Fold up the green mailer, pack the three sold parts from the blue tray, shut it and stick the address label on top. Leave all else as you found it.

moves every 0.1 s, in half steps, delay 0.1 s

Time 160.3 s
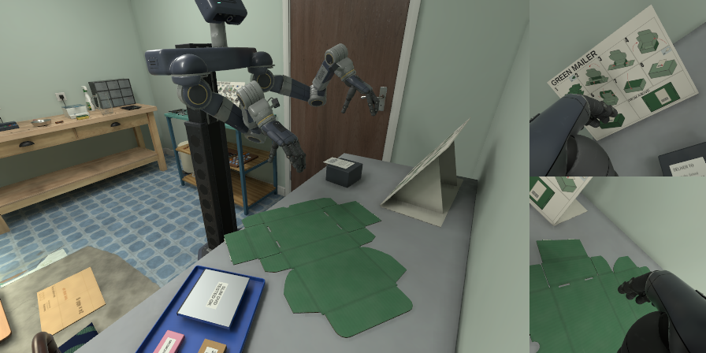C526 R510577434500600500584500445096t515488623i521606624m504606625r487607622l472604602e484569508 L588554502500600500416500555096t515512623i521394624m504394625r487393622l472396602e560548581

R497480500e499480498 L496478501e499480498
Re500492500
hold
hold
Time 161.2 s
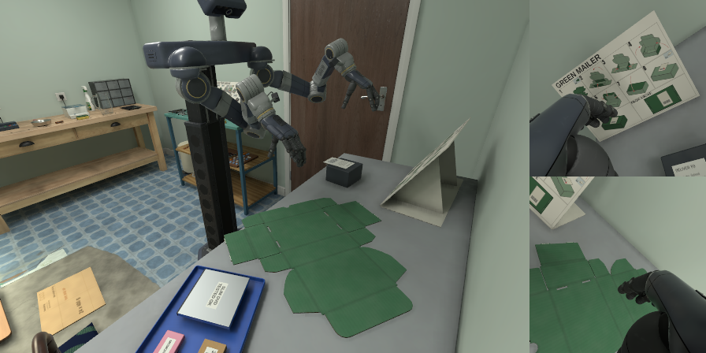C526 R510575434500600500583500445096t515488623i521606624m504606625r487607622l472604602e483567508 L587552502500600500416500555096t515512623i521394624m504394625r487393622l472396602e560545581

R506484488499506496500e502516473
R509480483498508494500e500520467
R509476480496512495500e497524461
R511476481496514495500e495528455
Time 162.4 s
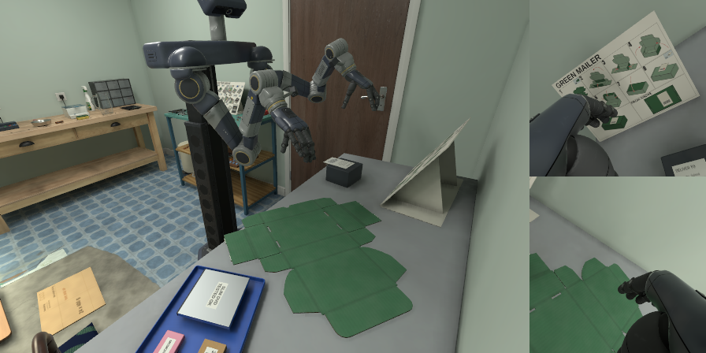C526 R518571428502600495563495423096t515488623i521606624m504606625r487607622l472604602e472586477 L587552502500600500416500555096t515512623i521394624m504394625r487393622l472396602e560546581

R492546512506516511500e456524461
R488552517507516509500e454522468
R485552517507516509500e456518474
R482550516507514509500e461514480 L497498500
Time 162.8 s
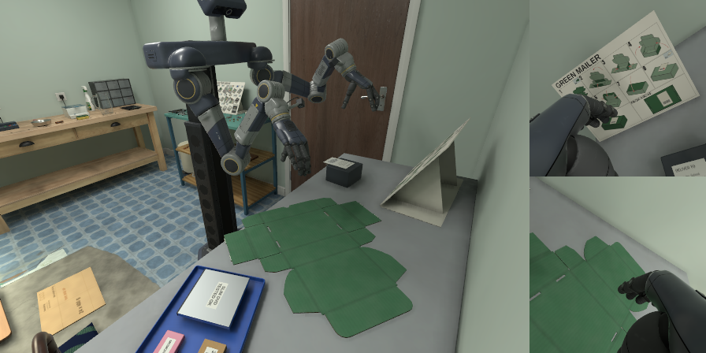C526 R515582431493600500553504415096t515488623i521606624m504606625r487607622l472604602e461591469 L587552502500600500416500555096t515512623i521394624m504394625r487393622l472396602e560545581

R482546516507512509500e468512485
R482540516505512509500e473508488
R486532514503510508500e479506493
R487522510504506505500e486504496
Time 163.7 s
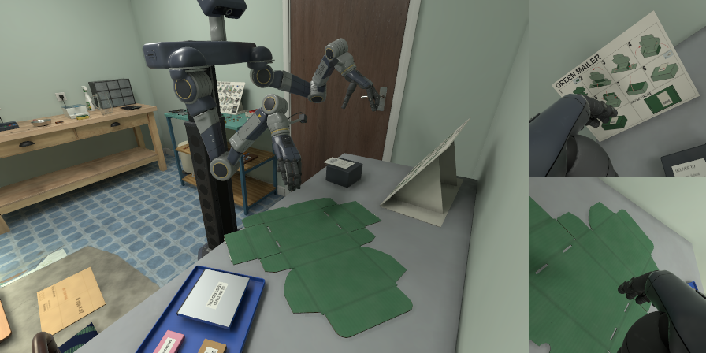C526 R511593435485599506543512411096t515488623i521606624m504606625r487607622l472604602e453594467 L587552502500600500416500555096t515512623i521394624m504394625r487393622l472396602e560546581

hold
hold
R497498500
hold
R497498500
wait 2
B499496499
B498485495
B495471489
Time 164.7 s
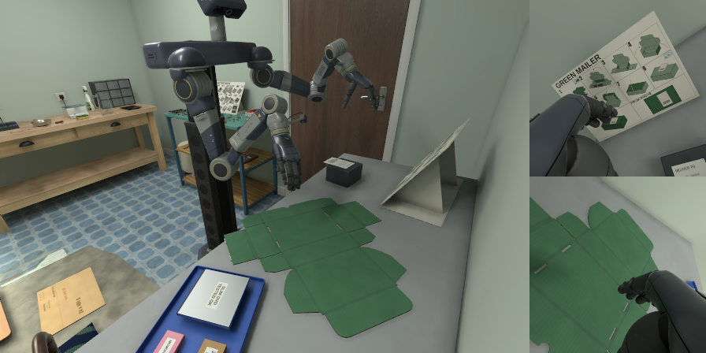C526 R510593435485599506543512411096t515488623i521606624m504606625r487607622l472604602e451594464 L587552502499600500417500555096t515512623i521394624m504394625r487393622l472396602e558546578

B493458484
B491449482
B491446481
B491449481
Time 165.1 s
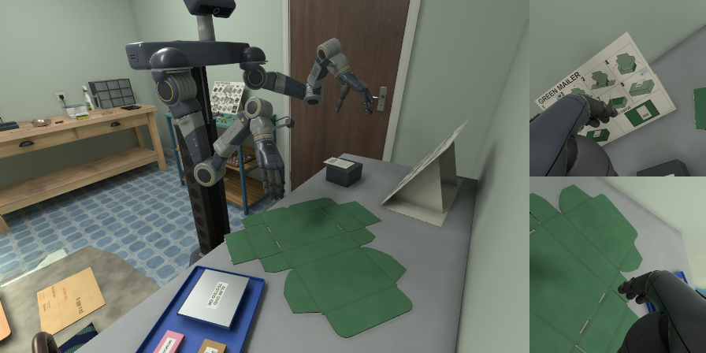C526 R491593416486599507539512409096t515488623i521606624m504606625r487607622l472604602e433594449 L571552479500600500419500559096t515512623i521394624m504394625r487393622l472396602e546545556

B493457484
B495469489
B497483494
hold
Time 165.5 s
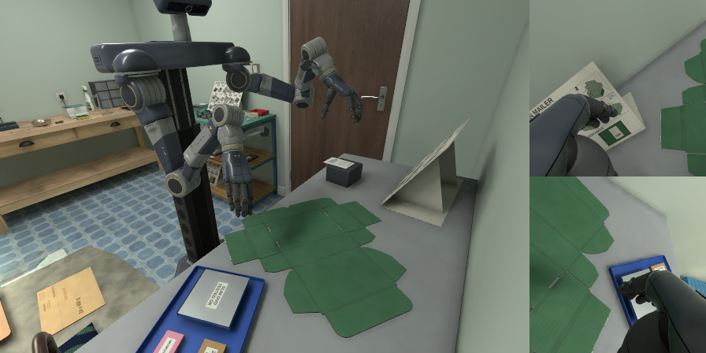C526 R474593401486599508535512407096t515488623i521606624m504606625r487607622l472604602e420594438 L556551460500600501422500563096t515512623i521394624m504394625r487393622l472396602e536546542

hold
hold
hold
hold
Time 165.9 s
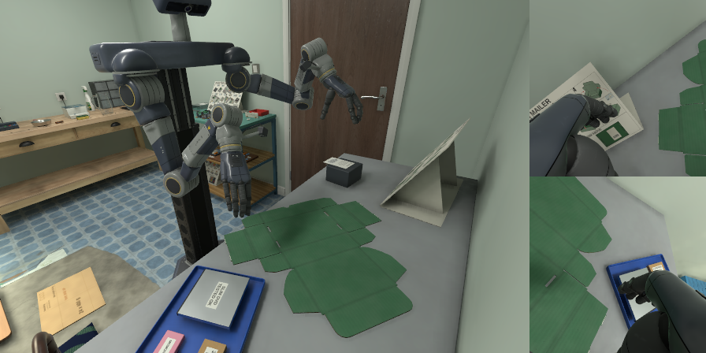C526 R475593402486599507535512407096t515488623i521606624m504606625r487607622l472604602e420594439 L557552462499600500422500563096t515512623i521394624m504394625r487393622l472396602e537546542

hold
hold
hold
hold
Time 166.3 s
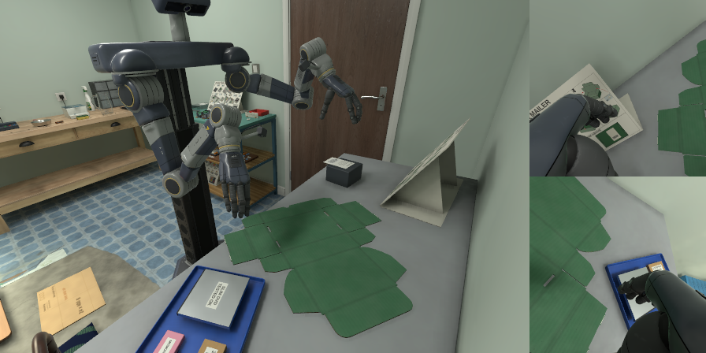C526 R474593402486599508535512407096t515488623i521606624m504606625r487607622l472604602e420594438 L556552461500600500422500563096t515512623i521394624m504394625r487393622l472396602e537546542

hold
Lm500501500
Li498500500m500515500r500508501l500501501
Li496500500m500547485r500538496l502520507
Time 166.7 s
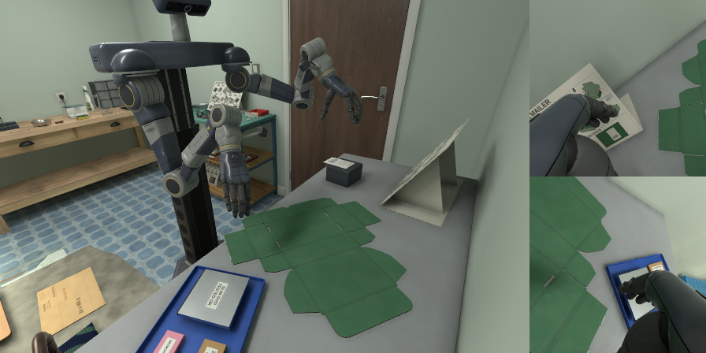C526 R474593402486599507535512407096t515488623i521606624m504606625r487607622l472604602e420594438 L557552461500600500422500563096t515512623i521394624m504395625r487394622l472396602e537546542

Li495500500m501554465r502562471l505552498
Lm502539454r502551451l507561471
Li498500500m502515466r503523453l505538452
Ll502511465
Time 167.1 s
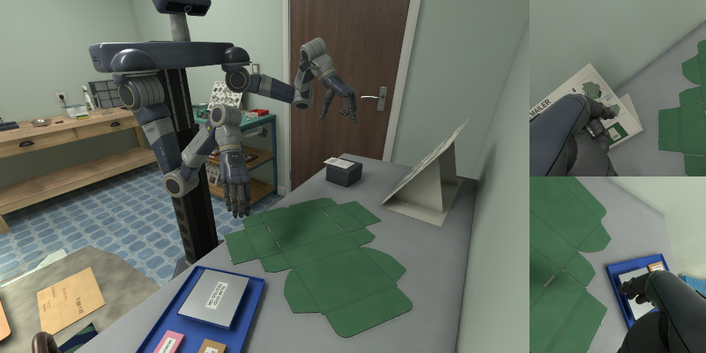C526 R474593402486599507535512407096t515488623i521606624m504606625r487607622l472604602e420594438 L557552461500600500422500563072t515512623i516396624m505455583r490459582l478459587e537546542

Ll500499484
Lr500500498l501500497
Rm500499500 Lr500500499l500500498
Ri498500500m500485500r500492501l500499501
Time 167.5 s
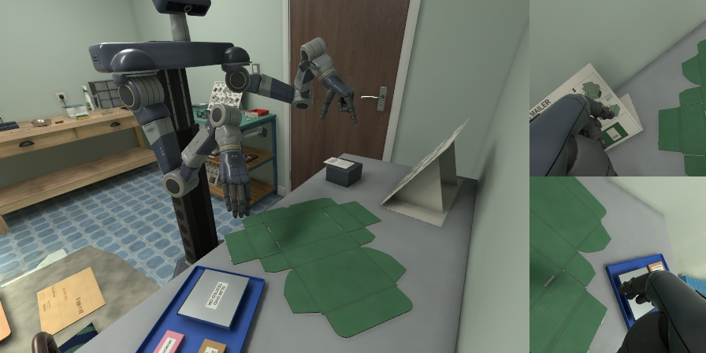C526 R474593402486599507535512407096t515488623i521606624m504606625r487607622l472604602e420594438 L557552461500600500422500563072t515512623i515394624m506456574r490460567l479462561e537546542

Ri496500500m500453485r500462496l502480507
Ri495500500m501446465r502438471l505448498
Rm502461454r502449450l507439471
Ri498500500m502485466r503477453l505462452
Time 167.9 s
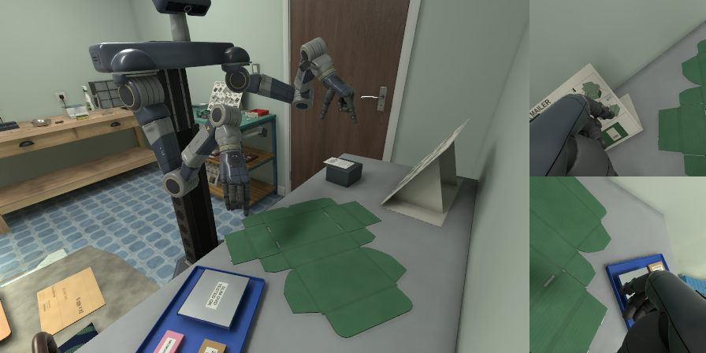C526 R474593402486599507535512407076t515488623i517605624m505552599r488551603l475562606e420594438 L557552461500600500422500563072t515512623i515394624m506456574r490460566l478461560e537546542

Rl502489465
Rl500501484
Rr500500498
R499506493t500508501i500492501 L499508493500502500500t500492502i500508502
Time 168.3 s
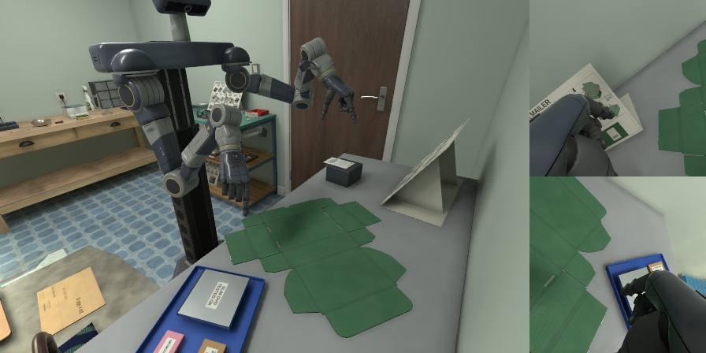C526 R474593402486599507535512407072t515488623i515606624m506544575r490540567l479539561e420594438 L557552461500600500422500563072t515512623i515394624m506456574r490460566l478461560e537546542

R504518479t500512502i500489502l500500499 L507526479502508499500t500488502i500511502
R510534461t500513500i500487500 L514546466504514499500t500489501i500513501
R515546448t500511497i500487492 L521562453507518499500t500491498i500511494
R515554445t500510490i500488487 L525572447506520498500t500491493i500510489
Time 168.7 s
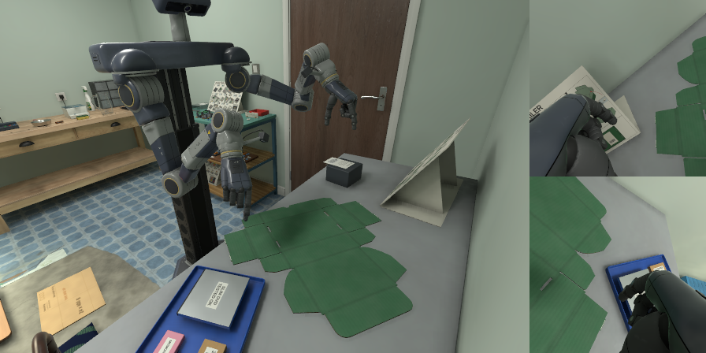C526 R476598396486599508535512407051t515502624i515591625m506544574r490540567l478539560e419594438 L559559456500600503427498568052t515500625i515409626m506456574r490460566l478461560e536549538

R513558449500502500500t501512484i501491486 L525576445504522499500t500489487i501510483e495518474
R510564464t501511495i500496501m500500499r500500499l501500499 L525576445504522499500t501488489i500504497l500500499
R505570478t499500497i500499496m500499500l501500500 L526574446506522498500t500489497i500508498m500500498r500500498l501499498
R500564490t499501498i500499498 L525574445506522498500t500498494i500502496m500501500r499500500l501500500
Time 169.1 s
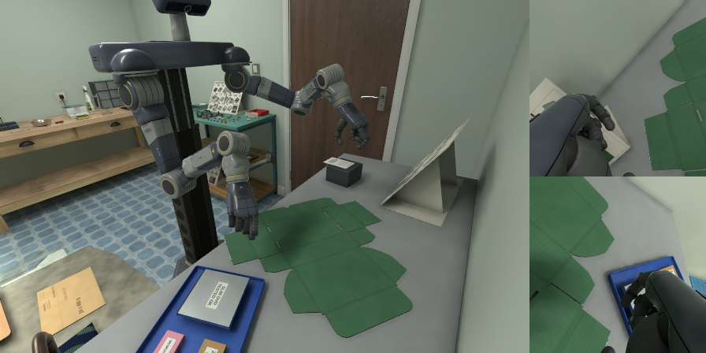C526 R479612386485599508534513407031t516516614i516580615m506544574r490540566l479539559e416595439 L566577443501600508440494579032t516485613i516420614m506456574r490460566l478461560e535552531

R498548497t500508495i501491495m500500498r500501498l500501498 L527574443503522498500t499497497i500504497m500500499r500500499l500500499
R498530501t500501496i500500498m500501500r500501500l500501500 L527574443503522498500t500504496i500497496m500500501r500500501l500500501
Rt500503500i500496498m500500499r500500499l500500499 L525574445506522498500t500500501i500501499m499500500r500499500l500499500
R498500501t500496498i499504498m500500501r500500501l500499501 L525574447506522498500t500494499i501507497m500500497r500499498l500499498e492492435
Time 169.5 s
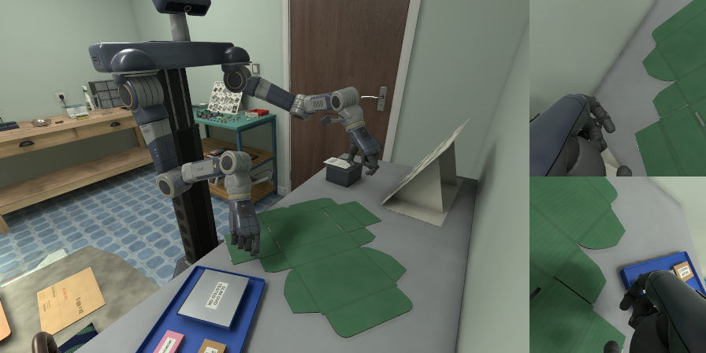C526 R479622385485599508534513407026t516518609i516575609m506544573r490541565l479540559e413595441 L572594431503599512454490588029t516484609i516423609m506456574r490460566l479461559e533554518

Ri500503499 L521570453503522498500t500498498i500501499m500500501r500500501l501500500
Rl500500501 L517572464503516498500t500503497i499496499r500501501l500501501
L511578476i499494500m500500502
L504570486
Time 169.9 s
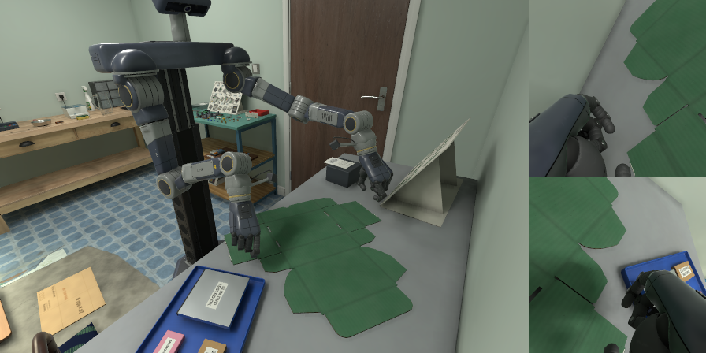C526 R479621385486599508534512407030t516516607i516578608m506544574r490541566l479539560e413596440 L577611422505599516466487593028t516483607i516423607m506456574r490460566l479461560e529554505

L499554496t500501500
L498532501
L498512501
hold
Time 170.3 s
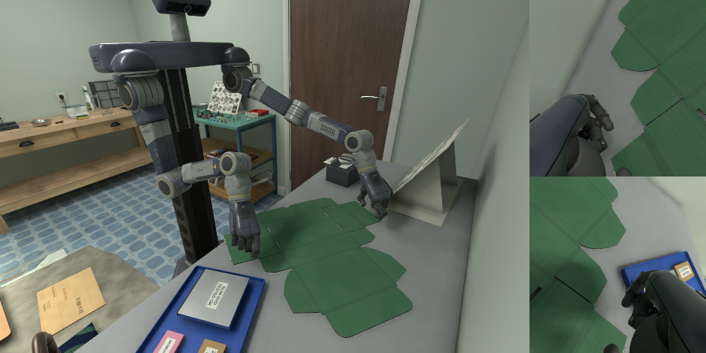C526 R479621385486599508534512407030t516516607i516578608m506544574r490541566l479539560e413596441 L578621420506599516466487593030t516484607i516422607m506456574r490460566l478461560e527556503

hold
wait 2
L497496502
L495496504
hold
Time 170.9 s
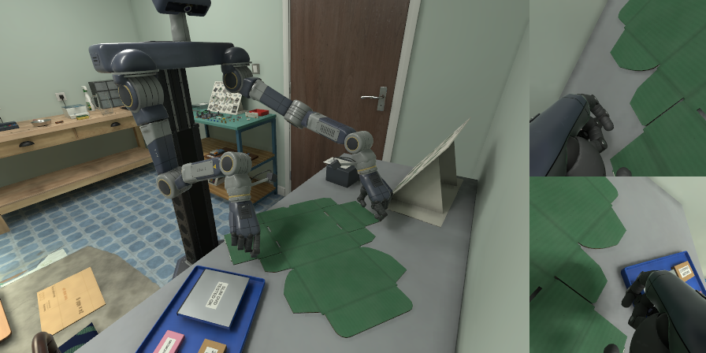C526 R479621385486599508534512407030t516516607i516578608m506544574r490541566l479539560e413596440 L578621420506599515466488593030t516484607i516422607m506456574r490460566l478461560e527556503

hold
hold
R498510501 L495520504
R497522502 L494540505
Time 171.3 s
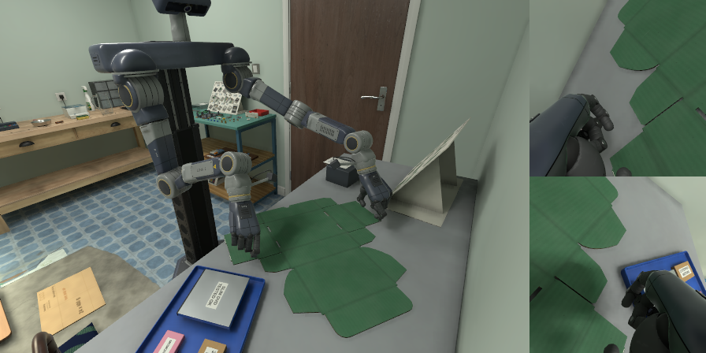C526 R479622385486599508534512407030t516516607i516578608m506544574r490541566l479539560e413596441 L577623421506599515466488593030t516484607i516422607m506456574r490460566l478461560e526557503

R495530504 L493542508
R494530505 L493532508
R495524507 L488520520499496498500
R498518504 L480508536499492498500e508522552
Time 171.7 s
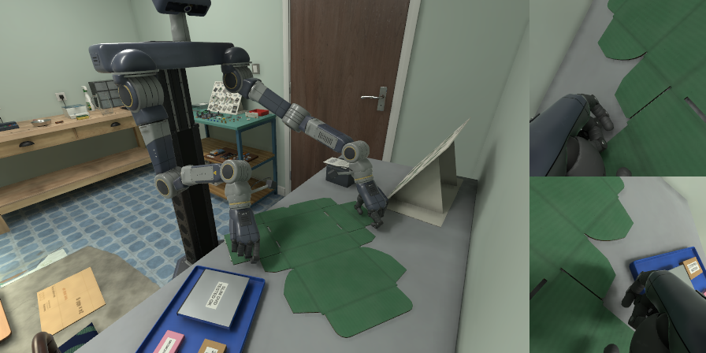C526 R479629386486599508534512407030t516516607i516578608m506544574r490541566l479539560e410596442 L576631423506599515465488593030t516484607i516422607m506456574r490460566l478461560e525561505

R498516504 L472502548500490500500
R495512507499498498500 L467500552500488500500
R489506509499492498500 L466500550500484500500
R487502510500486500500 L466498550501484502500
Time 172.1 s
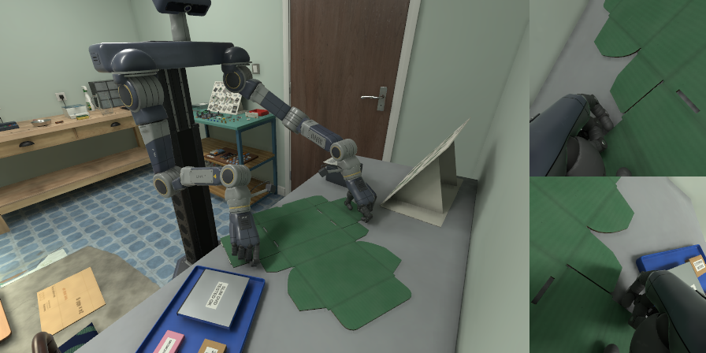C526 R478631387486599507536512408030t516516607i516578608m506544574r490541566l479539560e408597444 L569631434505599515456489589030t516484607i516421607m506456574r490460566l478461560e525567520

R487502506500482500500 L466498550501484502500
R488500501502480499500 L466500547501484502500
R489500499500478500500 L465500546500486500500e480524546
R490500500500478500500 L463500547500486500500e478522546
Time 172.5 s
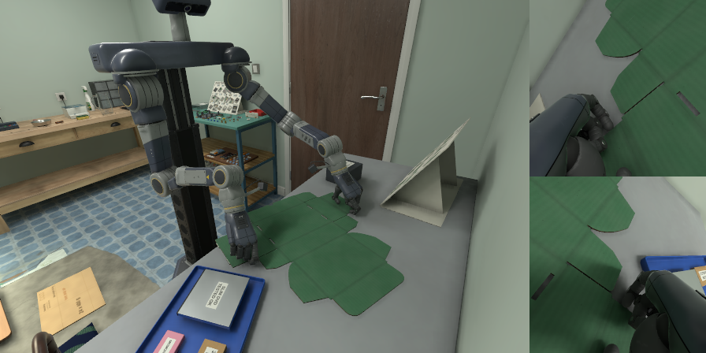C526 R476631387485599505550512414030t516516607i516578608m506544574r490541566l479539560e404597446 L562631444503599515446489583030t516484607i516421607m506456574r490460566l478461560e520574532

R493500501500478500500 L463500547501484502500
R494502502500478500500 L463498547501484502500
R495500504500480500500 L462500545501486502500
R494500505501480502500 L464500544500486500500
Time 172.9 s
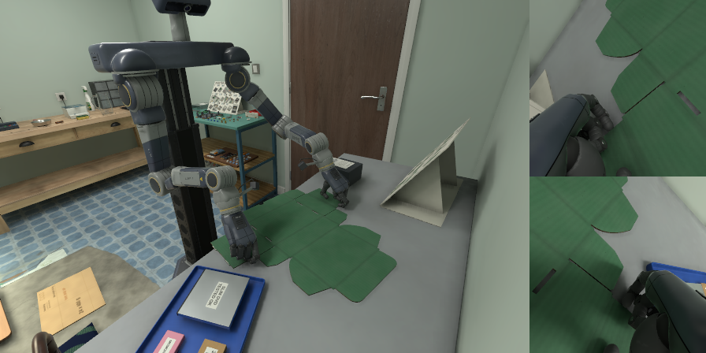C526 R475631387485599502564512424030t516516607i516578608m506544574r490541566l479539560e402597447 L554631455500599515436488576030t516484607i516421607m506456574r490460566l478461560e512580541

R495502507500478500500 L461500544502486499500
R498502507500480500500 L459500545503486500500e458522528
R498500507500484500500i500501500 L459500542501484502500e457520526
R499500506500486500500 L461500541501484502500
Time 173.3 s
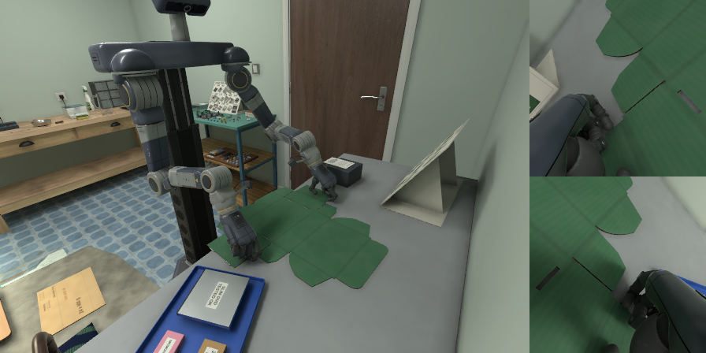C526 R474631389484599500574512434031t516516607i516578607m506544574r490541566l479539560e401597448 L545631464499599515427488568030t516484607i516421607m506456574r490460566l478461560e501586548

R498500504500490500500 L464500539501488502500
L469500532500490500500
R498500501501498502500 L481500518
L494498505503498500500
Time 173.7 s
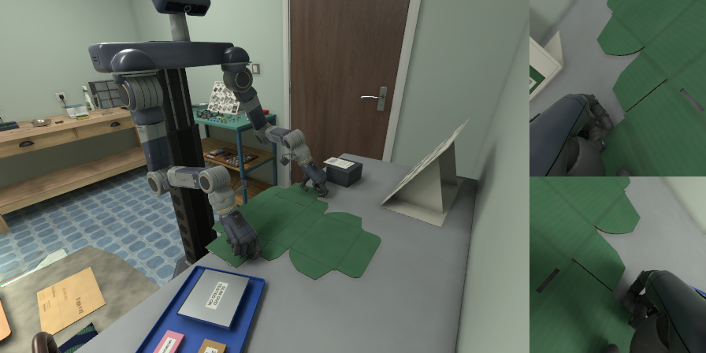C526 R474631389484599499577512438031t516516607i516579607m506544574r490541566l479539560e401597448 L539631471498599515423489562030t516484607i516421607m506456574r490460566l478461560e491590552

Ri500499501
L500500500
hold
hold
R500480500 L508482491
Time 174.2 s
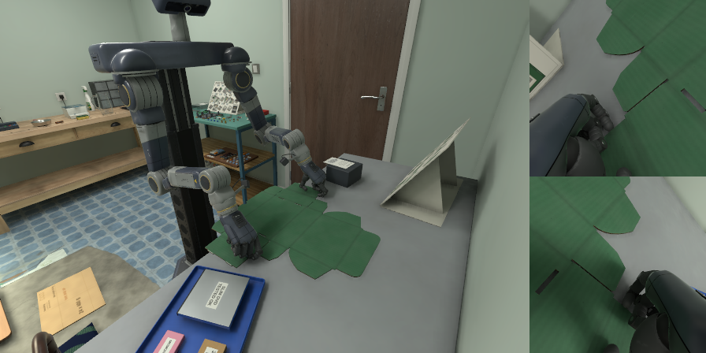C526 R474631389484599499578512438031t516516607i516578608m506544574r490541566l479539560e401597448 L539631471497599516422488562030t516484607i516422607m506456574r490460566l478461560e492590551

R500462503502498499500 L520466477
R497466528502494499500 L536466456502500506500e583470460
R490480559503490500500i500500499 L550474435503498513500e604452438
R485490581506486501500 L558476421502498516500e600444421
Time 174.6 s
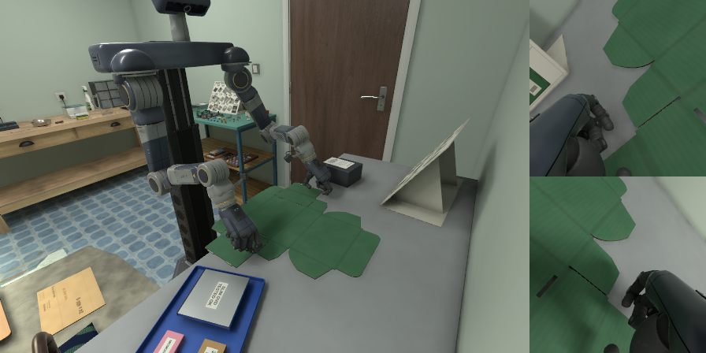C526 R474625393484599500580512441030t516516607i516578608m506544574r490541566l479539560e399597450 L545625463494598517423484561030t516484607i516422607m506456574r490460566l478461560e508583543

R482494590507484499500 L559478420505498516500e583440411
R480496595507484499500 L559478420505498516500e568438405
R480498595506484501500 L558480421504498515500e551434403
R481498589506484501500 L556484425503498513500e536434403
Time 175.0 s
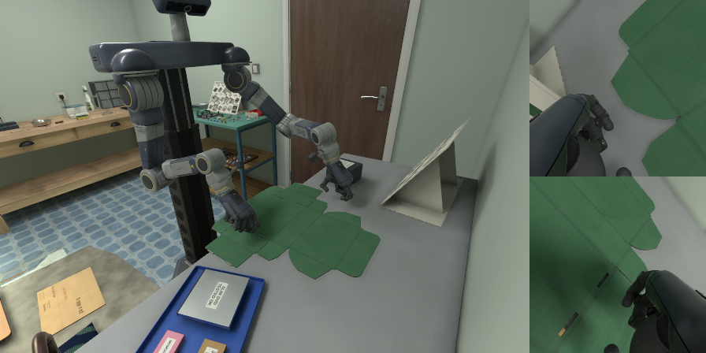C526 R470624413484599502586515451030t516516607i516578607m506544574r490541566l479539560e388596456 L558621445480596522425471559030t516484607i516422607m506456574r490460566l478461560e524569521

R484498586507484499500 L552490431503498513500
R485498588507484499500 L540508438502498509500
R484498589506486501500 L528530445501500504500
R485506584504486499500 L516540459
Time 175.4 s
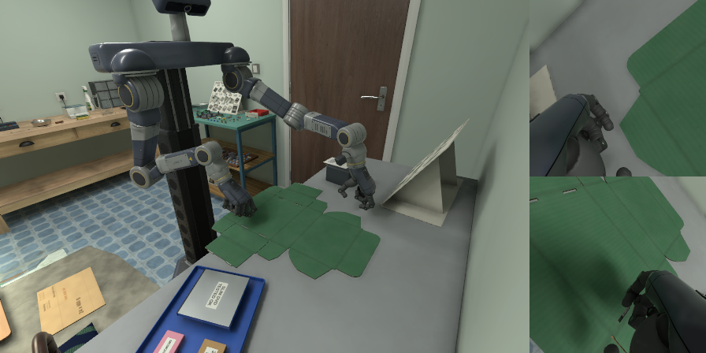C526 R467624433484599504591516463030t516516607i516578607m506544574r490541566l479539560e379593459 L568621429471593524427462558030t516484607i516422607m506456574r490460566l478461560e525556499

R490518574504486499500 L507536474
R497528554503490500500 L504524489
R501532530501494502500 L503510500
R500532513
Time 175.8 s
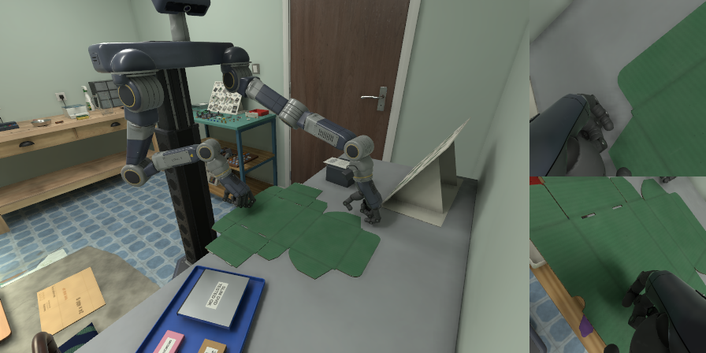C526 R465628447483598505594517471030t516516607i516578607m506544574r490541566l479539560e374592459 L569627424471593524428462558030t516484607i516422607m506456574r490460566l478461560e521552490

R498528504
R498518501 L490500510
Ri500500501 L479500519
L473500524
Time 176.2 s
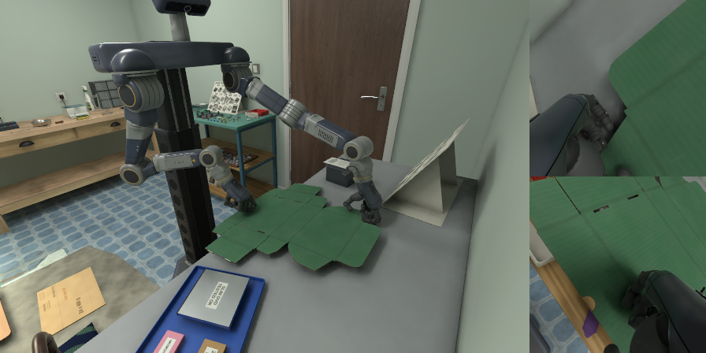C526 R466633448483598505594517472030t516516607i516578607m506544574r490541566l479539560e373591459 L568627425471593524427463558030t516484607i516422607m506456574r490460566l478461560e522556495

R498502501500498500500 L475500523
R505490496500496500500i500501501 L481500515
R514472489500494500500
R532464472500490500500
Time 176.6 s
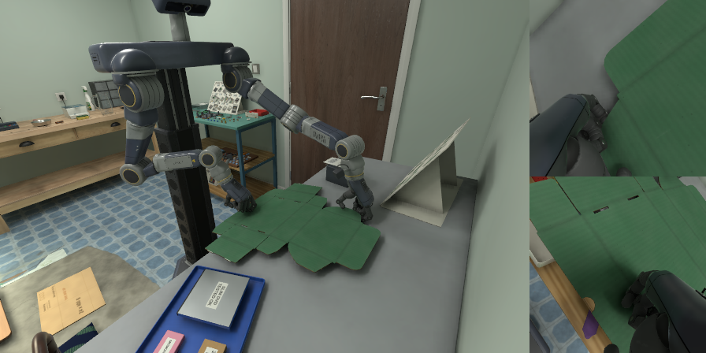C526 R467631447484599505595517474030t516516607i516578608m506544574r490541566l479539560e375592458 L564628429471593523427463558030t516484607i516421607m506456574r490460566l478461560e523561501

R549468459500484500500
R562478449500480500500
R566490445500480500500
R557498453500484500500 Li500501500
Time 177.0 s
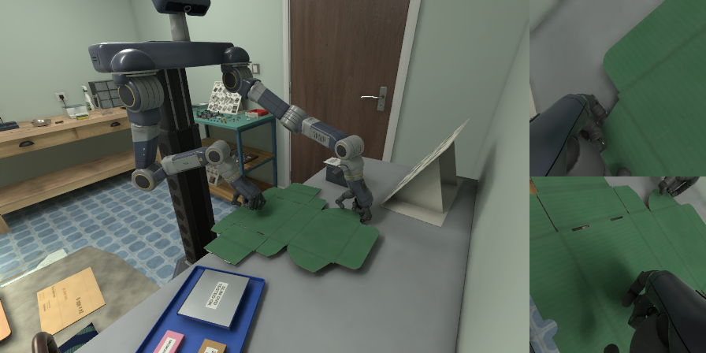C526 R478626438483599503598517486031t516516607i516579608m506544574r490541566l479539560e392597452 L564628429471593524427463558030t516484607i516421607m506456574r490460566l478461560e523561501

R541502465500488500500
R524512479500492500500
R511522491
R502528499
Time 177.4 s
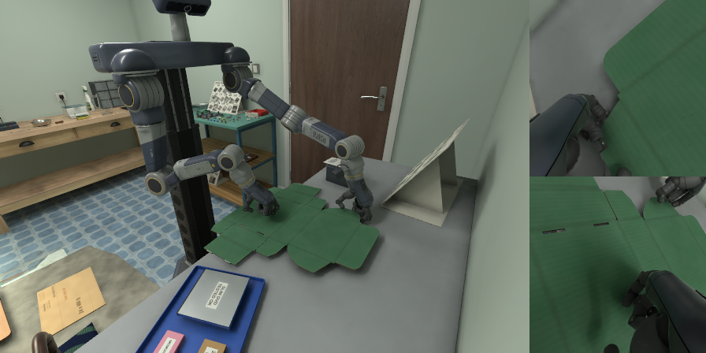C526 R487628430482598501598518494031t516516607i516579608m506544574r490541566l479539560e400597448 L564628428471593524427463558030t516484607i516422608m506456574r490460566l478461560e523561501

R500530500499500498500
R498522501
hold
hold
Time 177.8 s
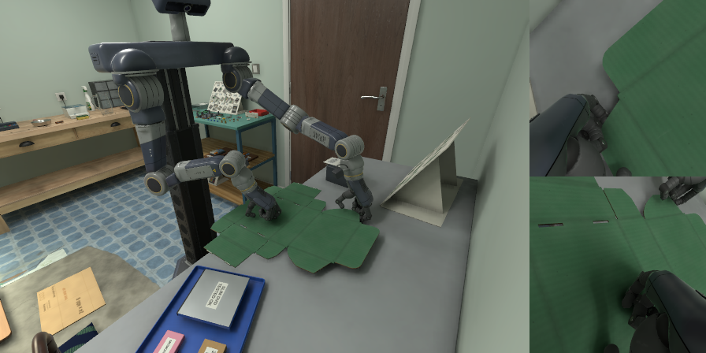C526 R488631430485599501599515494029t516516607i516576605m506544574r490541566l479539560e398597449 L563628429471593524427463558030t516484607i516422608m506456574r490460566l478461560e523561501

Ri499504503
hold
Ri499505504 L500498500
Ri499506504
hold
Ri498507504
Ri498507505
Ri498508505
L498494501
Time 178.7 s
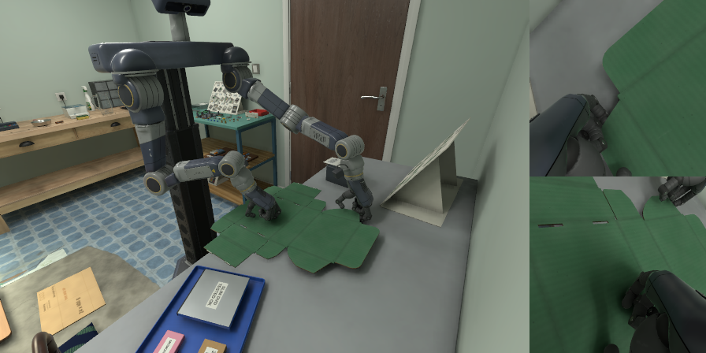C526 R488631430485599501599515494029t516516607i516576606m506544574r490541566l479539560e398597449 L564628429471593524427463558030t516484607i516422608m506456574r490460566l478461560e523561501

Ri498509505 L489474506496498495500
L482452512494498492500
Ri498510505 L476430519492500493500e517508553
Ri498511504 L472418522495500494500
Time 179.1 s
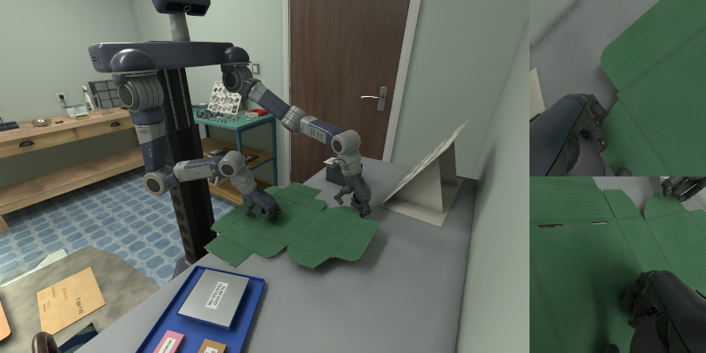C526 R488631430485599501599515494029t516516607i516576607m506544574r490541566l479539560e398597449 L561620430475595520425468558031t516484607i516420608m506456575r490460566l478461560e525563510

L464416529495500494500
Ri498512504 L456418532494500492500i501504499
Ri498512504 L449426538494500492500
Ri498513505 L442434543495502494500i501505498e502510544
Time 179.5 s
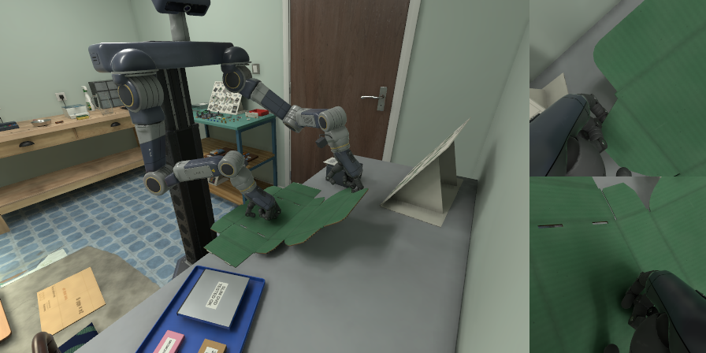C526 R488631430485599501599515494030t516516607i516576607m506544574r490541566l479539560e398597449 L553602436481597515423476559031t516484607i516419608m506457574r490460566l478461560e526566520

L438442547495502494500
L433452551495500494500i500505499
Ri498514505 L428464554495500494500
L425474557494502492500e478526543
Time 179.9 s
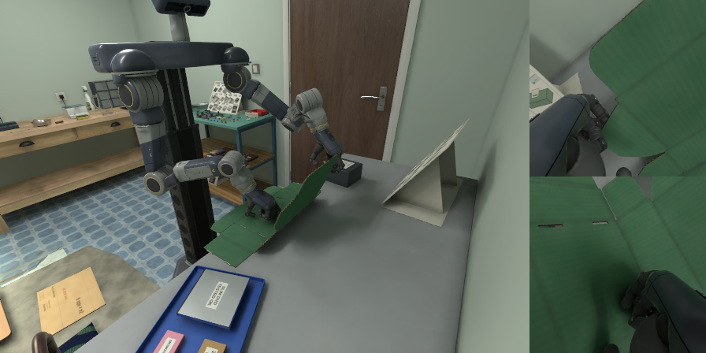C526 R488631430485599501599515494030t516516607i516577607m506544574r490541566l479539560e398597449 L539590447487599510422483560030t516484607i516423607m506456574r490460566l478461560e524570530

L422486559494502492500e472530545
Ri497515504 L422496559495500494500i500501499e464534541
L428506557498500497500i500501500e457536539
L436512551e457532536
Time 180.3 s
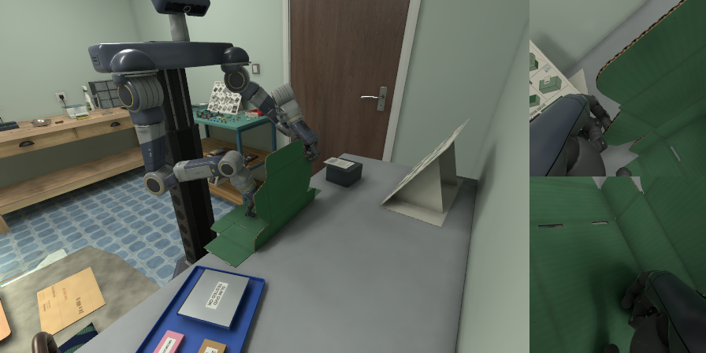C526 R488631430485599501599515494030t516516607i516577607m506544574r490541566l479539560e398597449 L523588461493600505422491561029t516484607i516423607m506456574r490460566l478461560e515578540

Ri497515504 L450512537500500500500i500501500e467522526
Ri497516504 L474508518i500500499e483512514
L511498491i500500499
L544490465503502500500i499500500
